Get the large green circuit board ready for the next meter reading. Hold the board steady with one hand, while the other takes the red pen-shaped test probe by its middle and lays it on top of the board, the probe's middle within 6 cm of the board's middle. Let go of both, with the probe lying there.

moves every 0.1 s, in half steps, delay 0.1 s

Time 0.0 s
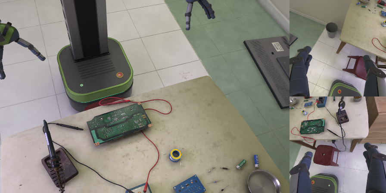C557 R403694402542574448415512449126t500425646i512574647m488574647e391636502 L573695477535578448422493438126t500575645i512426647m488426647e494637558

R499498503 L499498503
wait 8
R501500502t500501500i500499500m500499500 L499500498t500499500i500501500m500501500
R507500500t500509500i500491500m500491500 L494504490498496504500t500491500i500509500m500509500
R514500501499500503500t500512500i500488500m500488500 L486508476495490508500t500488500i500512500m500512500
R530498499498502504500t500511500i500489500m500489500 L472514456492484514500t500489500i500511500m500511500
R543498498495502508500t500510499i500490499m500490499 L458520441489476521500t500489500i500511500m500511500
R557496499494502510500t500511500i500489500m500489500 L442524430488472526500t500489500i500511500m500511500
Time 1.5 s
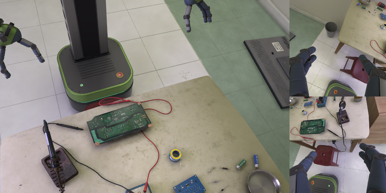C557 R405694402541575447415511449107t500437646i512561647m488561647e391636503 L571696472534579448426488434108t500563646i512438647m488438647e494637558

R569492499493500511500t500511500i500489500m500489500 L433526426485468530500t500489500i500511500m500511500
R578488498494498513500t500512500i500488500m500488500 L425524428484468532500t500489500i500511500m500511500
R585484498494496513500t500511500i500489500m500489500 L418524432485466534500t500489498i500511497m500511497
R586480496492494514500t500511500i500489500m500489500 L411520436485468534500t500489494i500511493m500511493
R586476493492492514500t500511500i500488500m500488500 L405518442484468535500t500488489i500512488m500512488
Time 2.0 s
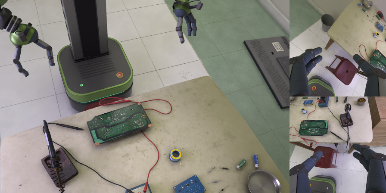C557 R419693401535576445414501448074t500454646i512545647m488545647e394637507 L557701458529581448446469422074t500547645i512455646m488455646e493637560

R585476491490488515500t500512500i500488500m500488500 L400512445484470535500t500487485i500513486m500513486
R585476487490486515500t500512500i500488500m500488500 L398508449484470535500t500489489i500511490m500511490
R584480481491482517500t500512500i500488500m500488500 L397500452484470535500t500489494i500511495m500511495
R582484474491482517500t500513500i500488500m500488500 L398498453484468535500t500490498i500510499m500510499
R580492466491480517500t500502499i500498499m500498499 L401498451486468536500t500494499i500506499m500506499
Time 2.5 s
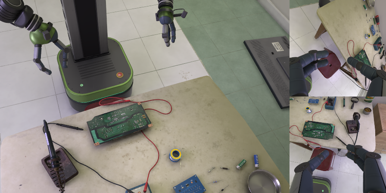C557 R436689398531576443419489442041t500471646i512528647m488528647e395637506 L538703447521581445473451417039t500529630i512473631m488473631e493637563

R578500463491482517500t500506499i500495499m500495499 L407502448489468537500t500494499i500505499m500505499
R573510459492482514500t500505500i500495500m500495500 L414506442494468536500t500497499i500502499m500502499
R569520455492482514500t500505500i500496500m500496500 L423512436496468537500i500502500m500502500
R563530453493484511500t500506498i500496499m500496499 L430518430500468535500t500498499
R560538453493484511500t500501500i500499500m500499500 L435524425504466535500t500500501i500500501m500500501
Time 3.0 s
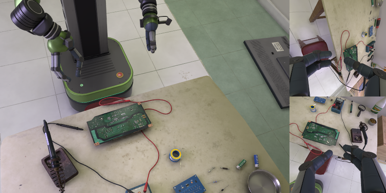C557 R451690390530576442429477433025t500479645i512521646m488521646e399635495 L520704435513582444505443418026t500522629i512479630m488479630e496637561

R554544454492486510500t500503499i500497499m500497499 L436526419509466534500i500501500m500501500
R549548457492486510500t500499501i500499501m500499501 L436528419511466535500t500500501
R543550463493488509500t500501500i500499500m500499500 L434528420515466533500
R536550467492490507500t500499501i500500501m500500501 L434524423516466530500
R530546475494490506500 L437518428516468528500
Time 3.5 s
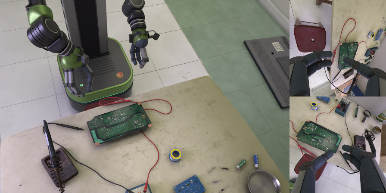C557 R461700381530575441437470428022t500481645i512519646m488519646e406630481 L508710420506587452536453420025t500522630i512480631m488480631e497636543

R524540481494492506500 L440512438514472524500
R516530488496494505500 L450506455512478521500
R512520493 L461502470510484513500
R506510499 L477500485507490508500
R503504501498498501500
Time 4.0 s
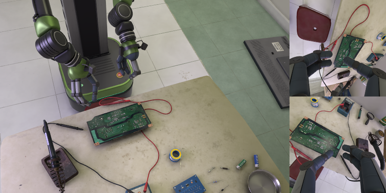C557 R465707377530574441441465427022t500480646i512519647m488519647e410626472 L497713409501592460556467424024t500522630i512480630m488480630e494631523

R501500502
L500496500
hold
hold
hold
hold
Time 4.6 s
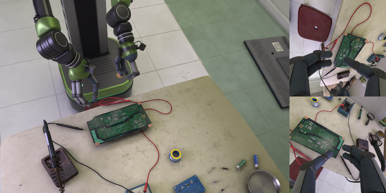C557 R465707377531574440442465427022t500480646i512519647m488519647e410625472 L497713408500592461556468424024t500522630i512480630m488480630e494631522

R500496504 L502496503
hold
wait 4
R499496503
Re500506500
hold
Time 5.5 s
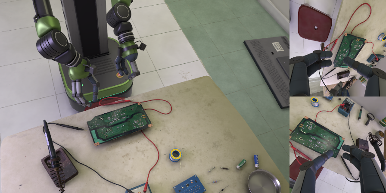C557 R465707377531574440442465427022t500480646i512519647m488519647e410626472 L497712409500592461556468424024t500522630i512480630m488480630e494631523

Re499518503 Le501518506
Re498522504 Le502522508
Re499528505 Le502528511
Re497530506 Le502530511
Re497534506 Le502534511
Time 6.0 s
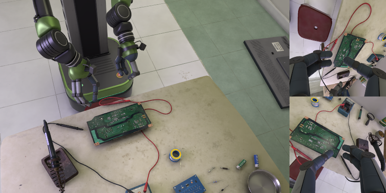C557 R465707377531574440442465427022t500480646i512519647m488519647e410629474 L497712409500592461556468424024t500522630i512480630m488480630e494634524

Re498538508 Le502538511
Re498542508 Le502542511
R501496502e498544508 L501496502e502544511
Re497548506 Le502548511
Re497550506 Le502550511
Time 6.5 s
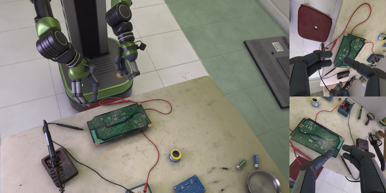C557 R465707377531574440442465427022t500480646i512519647m488519647e409637476 L497712409500592461556468424024t500522630i512480630m488480630e494641527

Re497554506 Le502554511
Re499554505 Le501554509
Re498556504 Le502556508
Re499556503 Le501558506
Re498558501 Le500558504
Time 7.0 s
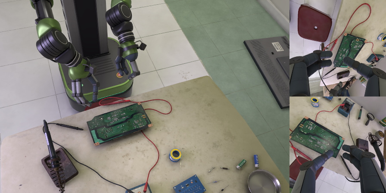C557 R465707377531574440442465427022t500480646i512519647m488519647e408647478 L497712409500592461556468424024t500522630i512480630m488480630e494652529

Re500558500 L499498503e500558504
Re501556497 Le501558502
Re501556497 Le500558500
Re501556495 Le501558497
Re501556495 Le501558497
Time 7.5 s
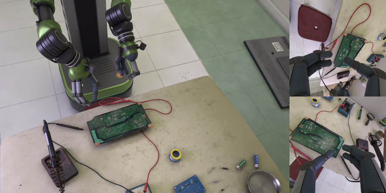C557 R465707377531574440442465426022t500480646i512519647m488519647e408659479 L497712409500592461557468424024t500522630i512480630m488480630e494663530

Re503556494 Le500558496
Re502554492 Le500558493
Re504554491 Le500556493
Re503552489 Le499556491
Re505552488 Le499554491
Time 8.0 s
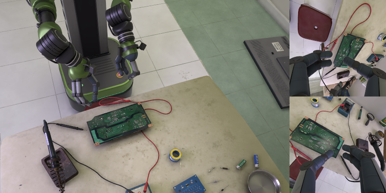C557 R465707377531574440442465427022t500480646i512519647m488519647e408670478 L497712409500592461556468424024t500522630i512480630m488480630e494675530

Re504550486 Le500554488
Re505550485 Le499554487
Re505550485 Le499554487
Re507550484 Le500554484
Re506550483 Le500552484
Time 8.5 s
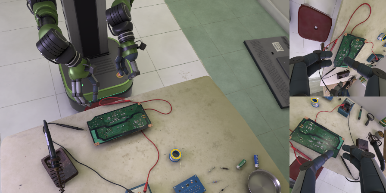C557 R465707377531574440442465427022t500480646i512519647m488519647e409680476 L497712409500592461557468424024t500522630i512480630m488480630e494685528

Re506548483 Le499552482
Re508546482 Le499550482
Re507546480 Le499550482
Re507546480 Le499550479
Re508546479 L500500500e498550478
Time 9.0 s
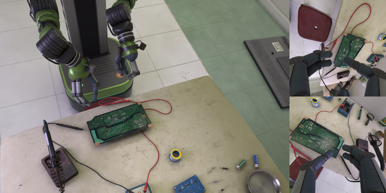C557 R465707377531574440442465427022t500480646i512519647m488519647e410690473 L497712409500592461556468424024t500522630i512480630m488480630e494696525

Re508542479 Le498546478
Re508536482 Le499540479
Re506530483 L499498503e499534482
Re505526485 Le500528484
R499500503e504522486 Le499526487
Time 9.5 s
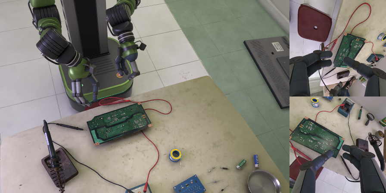C557 R465707377531574440442465427022t500480646i512519647m488519647e411698470 L497712408500592461556468424024t500522630i512480630m488480630e494704521

Re505520488 Le500522488
hold
Re504512491 L501500502e499514491
R501500502 Le500512493
hold
